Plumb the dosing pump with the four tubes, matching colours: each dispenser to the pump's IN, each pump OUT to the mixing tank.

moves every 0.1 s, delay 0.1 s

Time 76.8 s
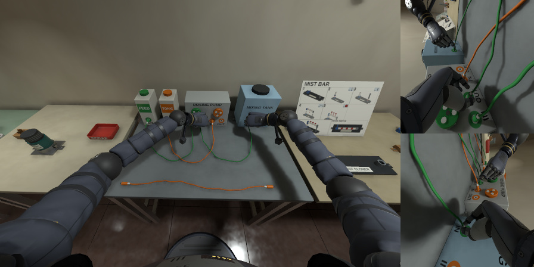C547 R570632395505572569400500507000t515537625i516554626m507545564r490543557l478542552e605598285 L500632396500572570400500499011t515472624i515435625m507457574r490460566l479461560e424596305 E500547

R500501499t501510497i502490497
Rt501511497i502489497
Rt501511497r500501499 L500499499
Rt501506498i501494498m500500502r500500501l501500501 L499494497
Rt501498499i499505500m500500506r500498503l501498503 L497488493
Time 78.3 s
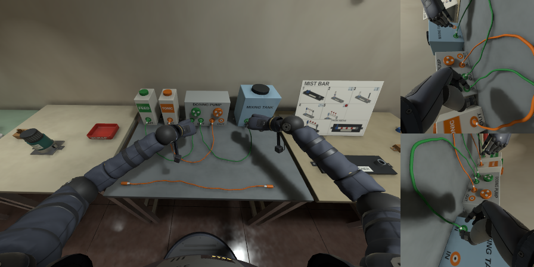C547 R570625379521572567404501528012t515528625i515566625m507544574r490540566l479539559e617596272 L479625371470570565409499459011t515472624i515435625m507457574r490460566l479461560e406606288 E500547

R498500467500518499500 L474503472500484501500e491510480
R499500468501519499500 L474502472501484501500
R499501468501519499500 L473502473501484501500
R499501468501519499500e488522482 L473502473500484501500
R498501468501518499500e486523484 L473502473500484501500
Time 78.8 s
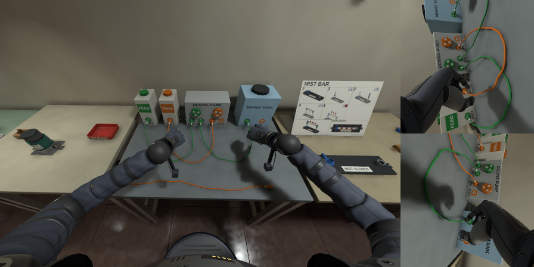C547 R569625363541570558418502557012t515528625i515566625m507544574r490540566l479539559e617603259 L465626356454569556423499436011t515472624i515435625m507457574r490460566l479461560e400611277 E500547

R498501468501518499500 L473502473500484501500
R499501468500519499500 L473502473500484502500
R499501468500519499500 L473502473500484502500
R499502468500519498500 L473503473500484501500
R499502468500518498500 L473503473500484501500
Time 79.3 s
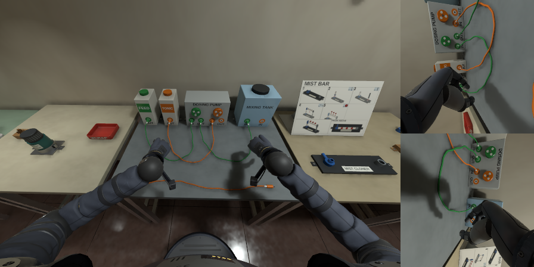C547 R569625342561569540445501583012t515528625i515566625m507544574r490540566l479539559e609614251 L447626339437568538448500414011t515472624i515435625m507457574r490460566l479461560e396614267 E500547

R498502468500518498500 L473502473500484501500
R499503468500518498500 L473502474500484501500e491498485
R499504468500518499500 L472504474500484502500
R498505469500518499500e472518487 L473505474500485502500
R498506471500517498500e464521481 L476505476500486501500
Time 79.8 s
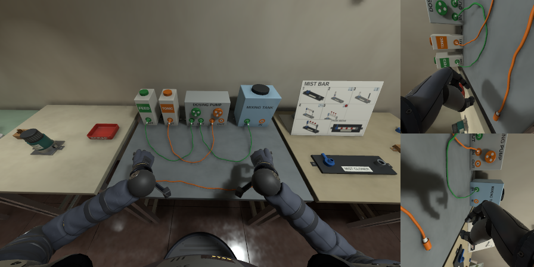C547 R570626323572567517477500597012t515528625i515566625m507544574r490540566l479539559e598623245 L431628323427567518476500403011t515472624i515435625m507457574r490460566l479461560e391614257 E500547

R499507474499515498500e462519476 L479506480500488500500
R499506481499512499500e470512480 L485505485500491501500
R499504487500508499500e481507487 L491504490500494501500e501503489
R500502494500504499500e491503494 L496502496e503504492
Re497501499 L499501499500499500500
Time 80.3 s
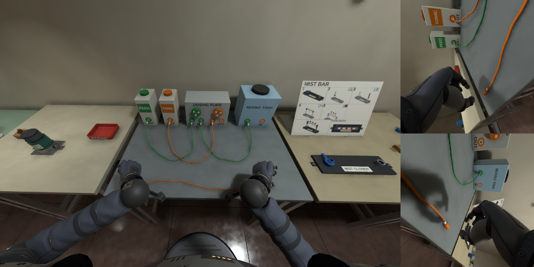C547 R570629310575566499502499600012t515528625i515566625m507544574r490540566l479539559e582631235 L421630313425566503496501400011t515472624i515435625m507457574r490460566l479461560e388613249 E500547

hold
hold
R500506500e498501494 L500505500
R500513500500499500500e495501487 L501510500499500500500e505506493
R500518499e493501482 L501516500e508509487
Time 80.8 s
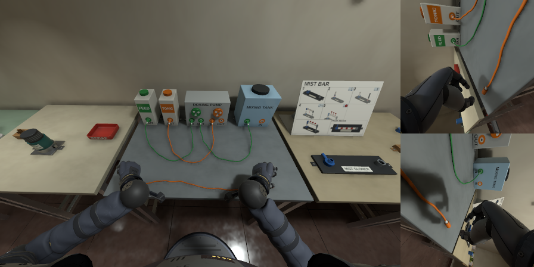C547 R569630309575566498503500600012t515528625i515566625m507544574r490540566l479539559e581631233 L421632313425566503497501400011t515472624i515435625m507457574r490460566l479461560e388614248 E500547

R500522499500499500500e497499483 L501520500e506506488
R500523499 L500520500500500501500e503503491
R500521500 L500518500e501501494
R500516500 L501514500
R500510500 L500510500
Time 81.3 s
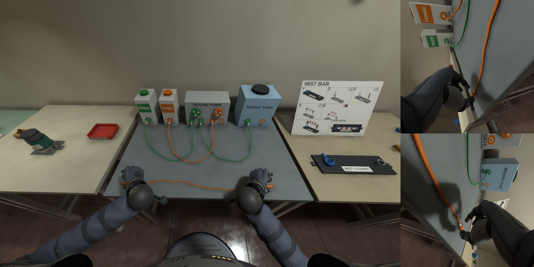C547 R569641309575566499502500600012t515528625i515566625m507544574r490540566l479539559e580631226 L421641313424565502497500400011t515472624i515435625m507457574r490460566l479461560e391617243 E500547

R500505500
R500502500
hold
Rt501501500
Rt501505500i500497500 Lt500496500i500503500
Rt501506500i500496500 Li500504500
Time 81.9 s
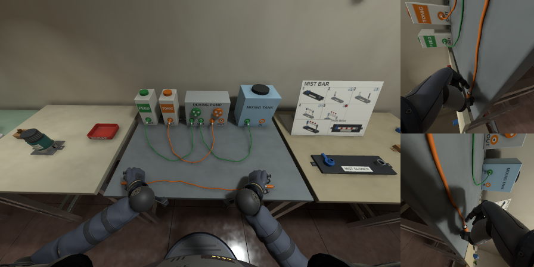C547 R569644310576566499501500600012t514528625i515566625m507544574r490540566l479539559e581630225 L421644313424565502497500400011t515472624i515435625m507457574r490460566l479461560e391617242 E500547

Rt501506500 Lt500496500
Rt501506500i501495500 Lt500496500i500504500
Rt501505500i501494500 Lt500496500i500504500
R500501499499500500500t501505500i501494500 Lt500496500i500505500
Rt501506500i501493500 Lt500496500i500505500
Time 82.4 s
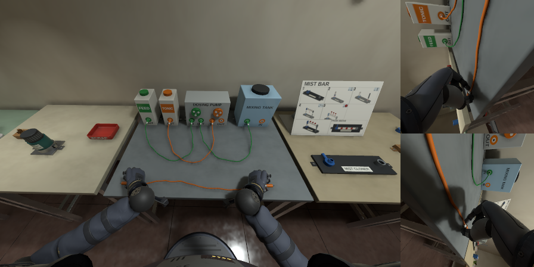C547 R569644310576566499501499600002t514536625i515562626m507544574r490540566l479539559e581630225 L421644313424565502497500400003t515466624i515439626m507457574r490460566l479461560e391617242 E500547

Ri500497499 Lt500499500i500502500
Rt500504499i501493498r500500499 Lt501495498i501506498m500500499r500500499l500500499
Rt501506497i502490496m500500497r500500497l500500498 L500501500t501493498i501508497m500500497r500500497l500500497
Rt501506497i502489497 Lt501492498i501509497
Rt501509497i502488497m500500497r500500497l500500497 Lm500500497r500500497
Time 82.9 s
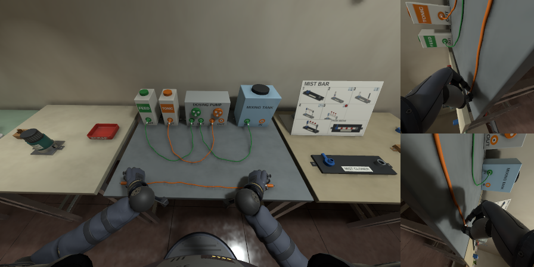C547 R569644310576565499501500600000t515540625i516560626m507544574r490540565l479539559e580630225 L421644313424565502497500400000t515463624i516443625m507457573r490460565l479461559e391617242 E500547

Rm500500497r500500497 Lt500493498i501508498m500500497r500500497l501500497
Rm500500497r500500497l501501498 Lt501493498m500500497
Rm500500497r500500497l501501498 Lm500500497r500500497
R501501500m500500497r500500497l501501498 L500500500i501509497m500500497r499500497l500500498
R501497501 L502494501
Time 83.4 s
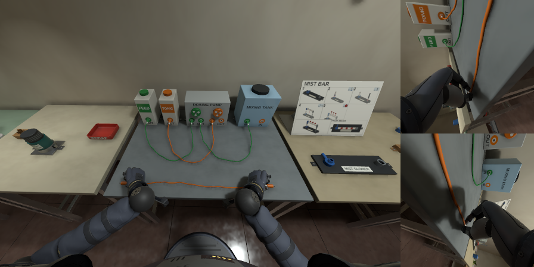C547 R569644310576565499501500600000t515540624i516558626m507544568r490540560l479540555e580630225 L421644313424565502497500400000t515462624i516443626m507456568r491460560l479461555e391617242 E500547

R501491502i502489496m500500497r500501497l500500498 L505487504500501500500i501508497m500500497r500499498l500499498
R502486507500497500500t501508497i502491497m500500497l500500498 L512481510500505500500t501496499i501505499
R503484511500493500500t500505498i501493498 L520480515500509499500t500496499i500504499m500500499r500498500l500499500
R504485516499490501500m500500501r499501501l500500501 L529483521499511499500i501504499m500500501r499499501l500499501
R505487521499488501500i500494498 L535487526499513499500m500500502r499499502l500500502
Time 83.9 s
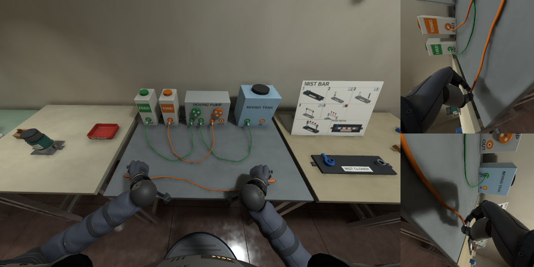C547 R570638313575566504494501600000t515539624i516557626m507544564r490541557l479541552e582630228 L428636318425566509488500401000t515463624i516444626m507456565r490459558l479460553e394618247 E500547

R506488525500486501500m500500503r500500502l500500502 L537491528500514500500
R507489526500485501500 L537493528500514500500
R507491527500485501500 L537494528499514499500e518502528
R507493527500486501500t501508498i501492498 L537494529500514499500e517500528
R507494527500486501500t501509498m500500499r500501499l500500499 L537494529500514499500t501494498i501506498e518499525
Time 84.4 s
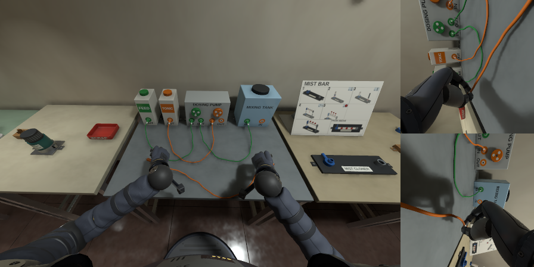C547 R573632328571567523468501595000t515538624i516557626m507544567r490541559l478541554e592626236 L449631335430566527463498407000t515463624i516444626m507456567r490458560l478460554e405622262 E500547

R507494528500486501500i502491497m500500498 L537494528499514498500t501493498i501507498r500500499l500500499e518498524
R507494528500485500500t501510497i502490497m500500497r500501498l500501498 L537494528500514498500t501492498i501508497m500500499
R508494528500485500500t501511496i502489496r499501498 L537495529500514499500i501509497m500499498r500499498l500499498
R508494527499486501500m500501498l500501498 L536495529500514499500t501491497m500500497r500499498
R507495527499486501500r499501498 L536494529500514499500m500500497r500499498l501499498
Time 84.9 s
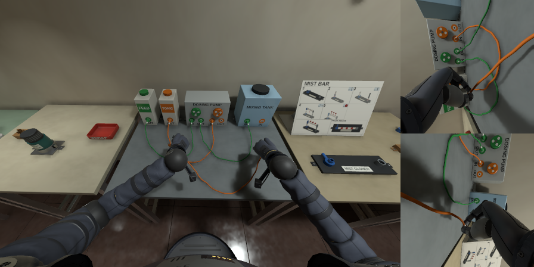C547 R577629344562567541443502582000t515539625i516557626m507544564r490542557l478542552e605618243 L470628351441568543440498420000t515462624i516444625m507456566r490458559l478459553e416620276 E500547

R507495528500485501500 L536494529499514499500m500499498r500499498l500499498
R507495528500485501500 L536494528499514499500
R508495528500485501500 L537495528500514498500
R508495528499486501500 L537495528500514498500
R508495528499486501500 L538496527500514499500
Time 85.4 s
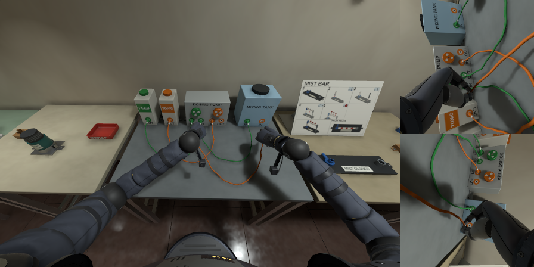C547 R581626361547569555423502564000t515539625i516557626m507545564r489543556l478542551e615607252 L491625368455569556421498439000t515462624i516444626m507455563r490457556l478458551e427615289 E500547

R508496528500485502500 L539498525500514499500
R509498528500485502500 L540500523499514499500
R510499527499486501500 L541502521499514499500
R510501526499486501500 L542504519500514498500
R510502524500487501500 L541505516500514498500
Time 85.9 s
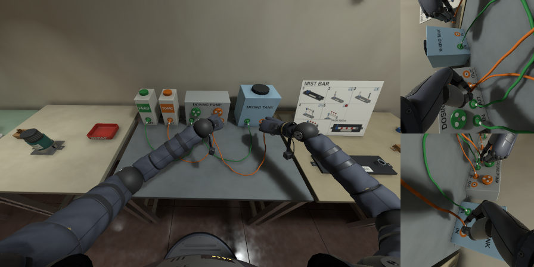C547 R585625377530570564409502541000t515539625i516557626m507545564r489543556l478542551e621596263 L514625381472570565408498462000t515462624i516444626m507455563r490457556l478458551e439607299 E500547

R509503520500489501500 L537505513500512499500
R507504516500491500500t501508498i501492498 L531505510500510499500e516482512
R505504512500493500500t501506498i501494498m500499501r500499502l501499501 L523504506499508499500e508480513
R503502508500495500500m500499503r500499503l501499502 L515503504499505499500e504483511
R501501503l501499503 L507502502
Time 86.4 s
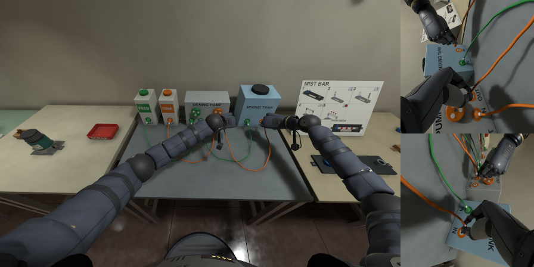C547 R589627386517571568403500524000t515538625i516557626m507545564r490542557l478541552e617595272 L532627387485571569402499480000t515462624i516444626m507455563r490457556l478458551e450598306 E500547

R500500500500499500500m499499503r500499502 Lt501494498i501506498
Lt500496499i500505499m500501502r500501501l501501502
Lm500501503r500501502
Lr500501503l501501503
L500500500t501494499i501505498m500501502
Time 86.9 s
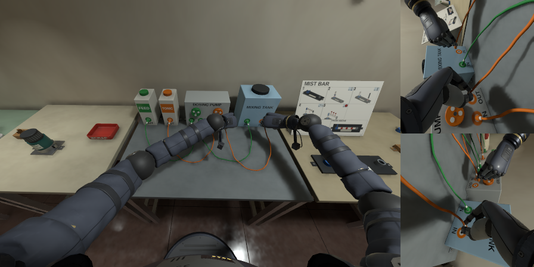C547 R590627387516571569403500522000t515538625i516557626m506543568r490541560l478541554e617595273 L533627388487571569402500481000t515463624i516444626m507456565r490458558l478459552e450596307 E500547

L498503502500503500500t501492498i501508497
L495509505500509500500t501491497m499500500r500500499l500500499
L493512508499511500500m500499498
L494511511499510500500r500500498
L496507509499507500500
